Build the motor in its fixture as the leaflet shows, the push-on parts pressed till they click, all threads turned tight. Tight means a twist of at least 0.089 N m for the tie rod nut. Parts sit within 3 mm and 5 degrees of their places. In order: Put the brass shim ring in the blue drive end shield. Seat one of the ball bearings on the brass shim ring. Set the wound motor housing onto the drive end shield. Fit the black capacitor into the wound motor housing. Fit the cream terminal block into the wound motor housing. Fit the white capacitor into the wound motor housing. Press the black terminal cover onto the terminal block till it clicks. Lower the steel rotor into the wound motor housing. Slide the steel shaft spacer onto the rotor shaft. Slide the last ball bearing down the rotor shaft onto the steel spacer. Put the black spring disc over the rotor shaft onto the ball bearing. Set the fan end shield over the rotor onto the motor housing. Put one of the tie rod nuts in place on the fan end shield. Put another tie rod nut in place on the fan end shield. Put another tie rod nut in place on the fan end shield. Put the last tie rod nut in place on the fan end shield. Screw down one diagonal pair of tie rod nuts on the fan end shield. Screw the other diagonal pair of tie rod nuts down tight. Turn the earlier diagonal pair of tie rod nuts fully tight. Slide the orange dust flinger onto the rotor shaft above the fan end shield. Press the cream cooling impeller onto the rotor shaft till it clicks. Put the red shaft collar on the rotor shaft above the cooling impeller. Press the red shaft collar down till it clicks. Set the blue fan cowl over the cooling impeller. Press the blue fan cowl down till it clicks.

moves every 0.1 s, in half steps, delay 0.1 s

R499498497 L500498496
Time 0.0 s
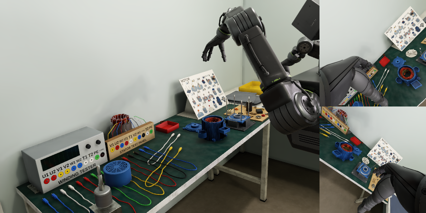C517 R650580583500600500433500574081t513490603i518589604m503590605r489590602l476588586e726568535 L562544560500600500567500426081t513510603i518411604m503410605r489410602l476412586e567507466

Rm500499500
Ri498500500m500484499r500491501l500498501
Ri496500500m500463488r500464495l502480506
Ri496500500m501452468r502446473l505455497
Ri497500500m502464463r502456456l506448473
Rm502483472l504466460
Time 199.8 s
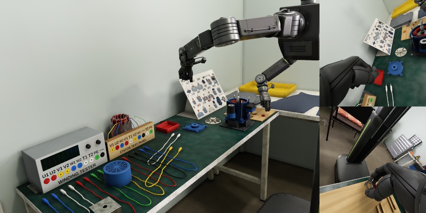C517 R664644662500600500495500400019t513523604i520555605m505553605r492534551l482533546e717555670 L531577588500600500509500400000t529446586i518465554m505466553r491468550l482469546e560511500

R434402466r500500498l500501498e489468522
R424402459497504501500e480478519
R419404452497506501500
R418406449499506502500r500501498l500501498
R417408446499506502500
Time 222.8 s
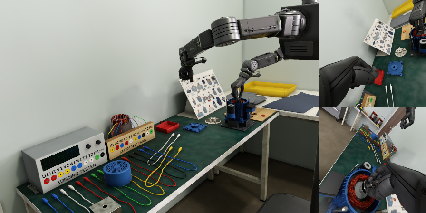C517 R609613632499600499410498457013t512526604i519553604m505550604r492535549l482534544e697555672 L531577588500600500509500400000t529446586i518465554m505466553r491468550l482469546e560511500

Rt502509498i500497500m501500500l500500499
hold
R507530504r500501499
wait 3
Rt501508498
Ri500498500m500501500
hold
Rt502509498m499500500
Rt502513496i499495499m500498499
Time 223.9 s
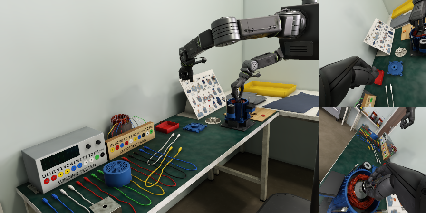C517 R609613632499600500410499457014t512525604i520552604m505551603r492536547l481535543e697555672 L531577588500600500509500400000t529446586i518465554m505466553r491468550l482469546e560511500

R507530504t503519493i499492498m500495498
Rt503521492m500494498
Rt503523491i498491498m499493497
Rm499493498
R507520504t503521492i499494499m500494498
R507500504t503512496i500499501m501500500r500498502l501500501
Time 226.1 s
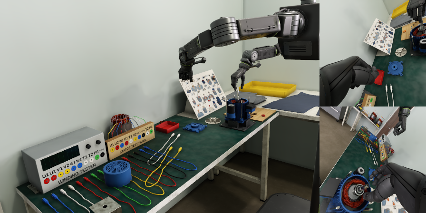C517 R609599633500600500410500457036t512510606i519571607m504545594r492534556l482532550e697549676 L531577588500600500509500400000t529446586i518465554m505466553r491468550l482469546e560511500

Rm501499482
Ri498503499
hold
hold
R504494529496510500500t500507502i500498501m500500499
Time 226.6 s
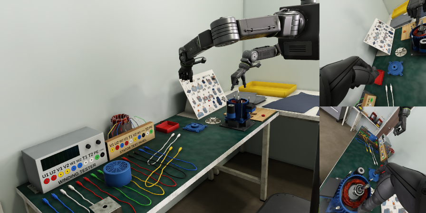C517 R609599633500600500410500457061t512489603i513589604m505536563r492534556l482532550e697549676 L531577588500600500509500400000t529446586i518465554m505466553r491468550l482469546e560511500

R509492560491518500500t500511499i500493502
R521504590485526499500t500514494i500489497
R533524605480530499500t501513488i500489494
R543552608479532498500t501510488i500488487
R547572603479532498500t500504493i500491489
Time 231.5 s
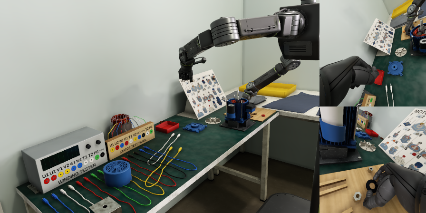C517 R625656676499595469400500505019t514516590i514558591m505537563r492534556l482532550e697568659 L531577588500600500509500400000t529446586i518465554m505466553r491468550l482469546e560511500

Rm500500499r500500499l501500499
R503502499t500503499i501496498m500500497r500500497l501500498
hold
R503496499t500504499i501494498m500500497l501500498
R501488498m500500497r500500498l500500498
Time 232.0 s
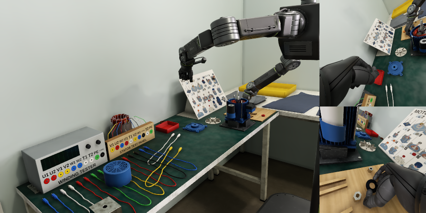C517 R625656676499595469400500505018t514517591i514558591m505537561r492534554l482532549e697568659 L531577588500600500509500400000t529446586i518465554m505466553r491468550l482469546e560511500

R501480498e516486517
R503472499t499502499i501495499m500500497r500500498l500500498
R501454498i501496499r500501498l500501499
R499428493501498503500m500500499
R494404484501494503500
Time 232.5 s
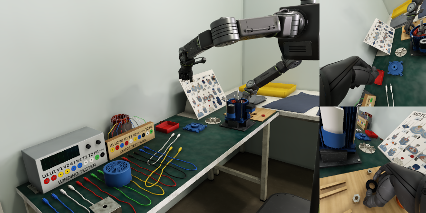C517 R625652676499595469400500505018t514518591i515558592m505537556r492534551l482533546e701566663 L531577588500600500509500400000t529446586i518465554m505466553r491468550l482469546e560511500

R492386471502492501500m500500501
R487378458500490500500i500495498e538432550
R485376448500486500500e528434543
R482380438497484501500t499503498i500494498m500500499r500500499l500501499e518442536
R479384430498482499500i501494498r500501498
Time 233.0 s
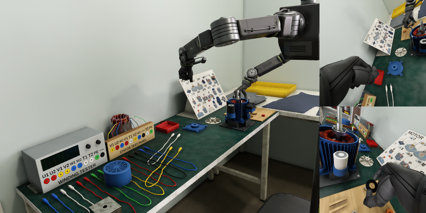C517 R623630670500596471400499499018t514518591i514558592m505537557r492535551l482534546e710553673 L531577588500600500509500400000t529446586i518465554m505466553r491468550l482469546e560511500

R475390423498482499500m500501498
R472396417498482499500l500500499
R466406410498480499500
R459416402498480499500
R457434397498478499500
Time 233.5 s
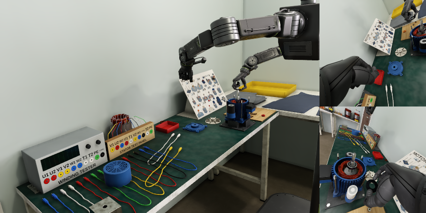C517 R617607654504595471401500486018t514518591i514559592m505538555r492536549l482534544e710545677 L531577588500600500509500400000t529446586i518465554m505466553r491468550l482469546e560511500

R458454395498478499500
R468480406498478499500
R480508432497482501500
R492520458499488502500t500502499i501495498
Rt500501499m500499501r500500501l501500501
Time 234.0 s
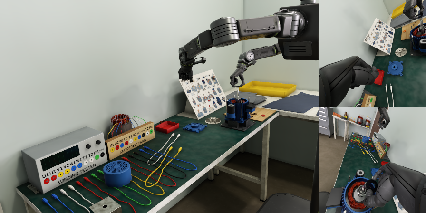C517 R610599636509595471404501473018t514518591i514559592m505538555r492536549l482534544e698547677 L531577588500600500509500400000t529446586i518465554m505466553r491468550l482469546e560511500

R502508492
Rt499501499m500499502
Rr500499501
hold
R502498501
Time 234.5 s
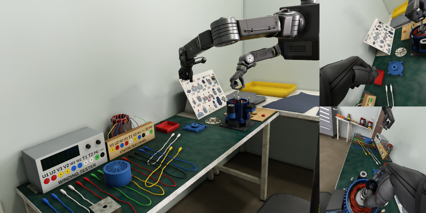C517 R609601632509595471405500469018t514517591i514558592m505536557r492535550l482534545e697549676 L531577588500600500509500400000t529446586i518465554m505466553r491468550l482469546e560511500

hold
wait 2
R503504499
R501512498
R501524498
R503534499
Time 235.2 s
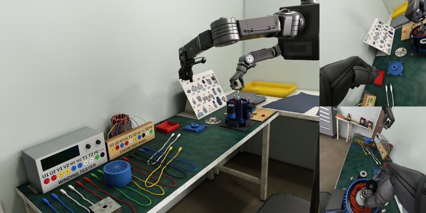C517 R609603632509595471405500469018t514517591i514558592m505536557r492535550l482534545e697549675 L531577588500600500509500400000t529446586i518465554m505466553r491468550l482469546e560511500

R503542499e495510493
R503544499
R503540499
R503536499
R503532499
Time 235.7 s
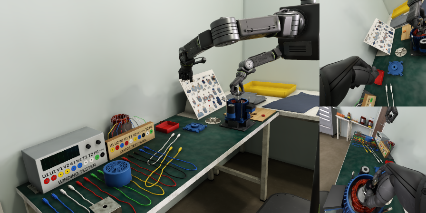C517 R609610632509595471405500469018t514517591i514558592m505536557r492535550l482534545e696552674 L531577588500600500509500400000t529446586i518465554m505466553r491468550l482469546e560511500

R504526500
R504518502
hold
R503502499
hold
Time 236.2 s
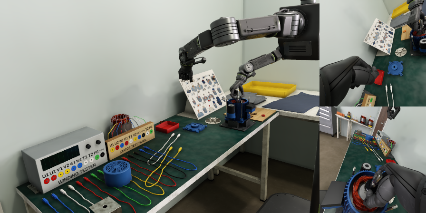C517 R609616632509595471405500469018t514517591i515558592m505536557r492535550l482534545e695554672 L531577588500600500509500400000t529446586i518465554m505466553r491468550l482469546e560511500

hold
Lt500501501i499502503m500500501
Lt499511510i499505521m500501511
Lt495532519i500489544m500492534r500500501
Rt500502499i500496499l500500501 Lt489552517i504457548m500466548r500499503l500499502
Lt489552508i504441531m501446540r500498505l501499502
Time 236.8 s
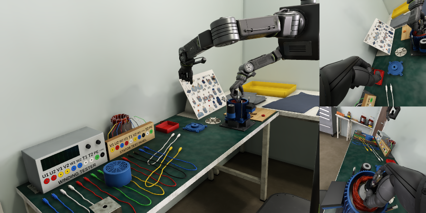C517 R609616632509595471405500469018t514517591i515558592m505536557r492535550l482534545e695554672 L531577588500600500509500400000t528464600i517466586m504466576r491468550l482469546e560511500

Lt488536499i502456508m501456519
Lt492519497i500480498m500471503l501500501
Li500494498l500500501
Li500497499r500500501
Rt500501499i500498499 Lt499494501i500508501m500508500l500499501
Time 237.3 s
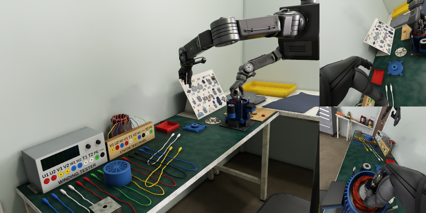C517 R609616632509595471405500469017t514518591i514558592m505536557r492534550l482534546e695554672 L531577588500600500509500400081t513510603i520412605m505411606r491466555l482468549e560511500

Rt499500500i500499500 Lt500489501i500513501m500511500
Rt500499500i500501500 Lt500492501i500507501m500511500
Rt500498500i500502500 Lt500495500i500504500m500504500
Rt500497500i500503500 Lt500498500i500499500m500499500
Rt500496500i500503500 Lt500491501i500505500m500503500r500500499
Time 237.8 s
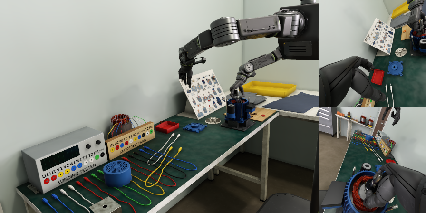C517 R609616632509595471405500469019t514516591i514560592m505536557r492534550l482534546e695554672 L531577588500600500509500400065t513500605i520422606m505422606r491466555l482467550e560511500

Rt499495500i499507500m500500502r500500502l500500501 Lt500498500i500501500m500502500r501500500
Rt499497500m500500504l500499502 Lt500492500i500503500m500504499r501500500
Rm500500504r500500503l500499502 Lt501479498i499509500m500510499r500500498l500500499
Rm500500503l500499502 Lt500497500i500502500m500503500r499500500l501500500
R503482499l500499502 L505512509500494500500t500507499i500498499m500498500l500500501
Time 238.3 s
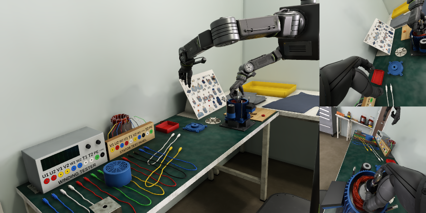C517 R609616632509595471405500469028t513512591i513567592m505536560r492534552l482533548e695554672 L531577588500600500509500400051t513490605i520426606m505427605r492466555l482467549e560511500

R503454499m500500501r500500502l500500501 L507538526500486500500t499514500
R502428501i500499500l501500501 L513568546500478500500i500497500r500500501e477508556
R503410504 L516592563500474500500t500503500
R508410515502502501500 L519606574500472500500
R517420533504506500500 L522614578500472500500
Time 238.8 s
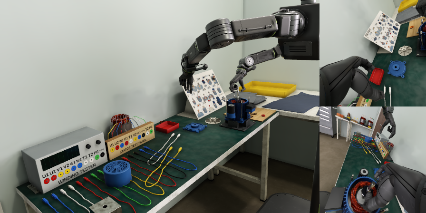C517 R609604632509595471405500469027t513512591i513566592m505536562r492534555l482533550e696550675 L532589596500600499522499402060t513497605i520424605m505425605r491466556l482467550e557513507

R532436558507510499500 L523616580500470500500
R544448584512512499500 L525616581502470501500
R554458600513514500500 L525614581502468501500
R557462610515514501500 L527614582502466501500
R558466613515514501500 L528614580503462504500
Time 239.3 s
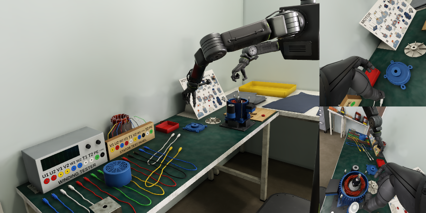C517 R616591647507597478403501477027t513512591i513566592m505536562r492534555l483533550e706541680 L536614613501600499542498409059t513497604i520424606m505425605r491466556l482467550e554526528

R557466615513514500500e568450507 L528616578503456504500
R556468612513514500500e561452503 L525610568503458504500
R556468614513514502500 L522600551501464503500
R556470614514516503500 L514574531501474503500
R556468614514516503500 L509544513
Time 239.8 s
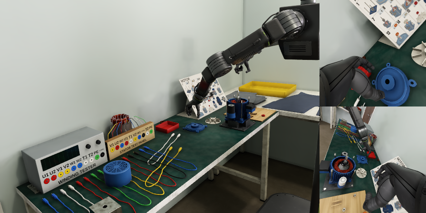C517 R627585672504599486401502488027t513512591i513566592m505536562r492534555l483533550e721531681 L541637628501600499565499424059t513497604i520424606m505425605r491466556l482467550e564548547

R556470614515516501500
R554470613517518502500
R548474606516518503500
R542478592513516502500
R530484566508512502500
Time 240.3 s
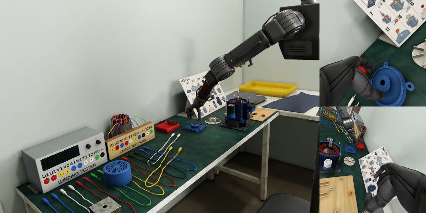C517 R637579695501600496400501499027t513512591i513566592m505536562r492534555l483533550e731525679 L542641629500600500568500427059t513497604i520424606m505425605r491466556l482467550e568553551

R516490535
R507494512
hold
hold
hold
hold
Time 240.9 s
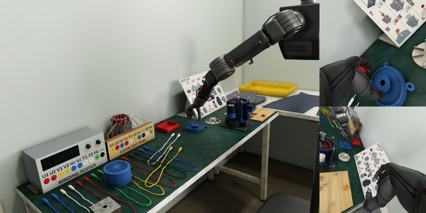C517 R641578704500600499400500504027t513512591i513566592m505536562r492534555l483533550e733523678 L542641629500600500568500427059t513497604i520424606m505425605r491466556l482467550e568553551

hold
hold
R500498496
R498498495 L499498497
L497498496
hold
R500498496
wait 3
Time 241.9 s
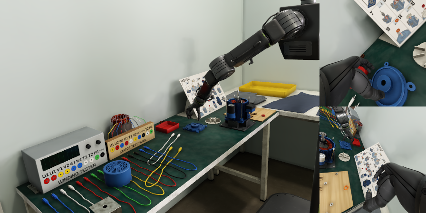C517 R641578703500600499400500504027t513512591i513566592m505536562r492534555l483533550e733523678 L541640629500600500568500427059t513497604i520424606m505425605r491466556l482467550e568553551

L504518497
L504536497
L505548498e528522529
L504546497
L503540499502500501500
L502532496
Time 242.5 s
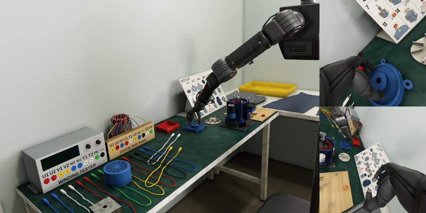C517 R641578703500600499400500504027t513512591i513566592m505536562r492534555l483533550e733523678 L542646629500600500568500427059t513497604i520424606m505425605r491466556l482467550e572556554

hold
L502508496
hold
hold
hold
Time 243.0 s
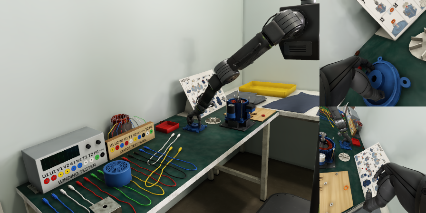C517 R641578703500600499400500504027t513512591i513566592m505536562r492534555l483533550e733523678 L542652629500600500568500427059t513497604i520424606m505425605r491466556l482467550e575559557

Lt500495500i500504500m500505500
hold
Lt500495500i500504500m500505500
Lt500495500i500504500m500505500
Lt500496500i500504500m500505500
Lt500496500i500504500m500505500
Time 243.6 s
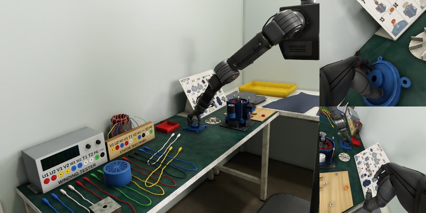C517 R641578703500600499400500504027t513512591i513566592m505536562r492534555l483533550e733523678 L542652629500600500568500427047t513490605i520430606m505431605r491466556l482467550e575559557

Lt500501500i500504500m500502500
Li500505500m500499500
Lt499500500i501500500m500501500
Lt500489499i500504499m500505499r500500499l501500499
Lt501478497i499509499m500510498r500500497l501500498
Lt502472493i499513497m500514496
L501488498t502474494i499513498l501500498
L501470498t502473493i499515497m500515496r500500498l501500498
